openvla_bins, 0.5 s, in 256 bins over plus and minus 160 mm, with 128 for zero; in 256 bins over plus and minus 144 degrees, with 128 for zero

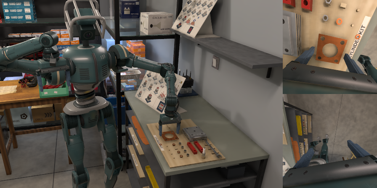R -387 -37 1146, -1 92 40, -82 22 -53, 110. L 164 229 1507, -1 92 40, -97 9 -22, 96. Base. Camera 842, 1 -92 -40

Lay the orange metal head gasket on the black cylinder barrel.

128 128 128 128 128 128 255 128 137 129 128 127 128 223 128 128 128
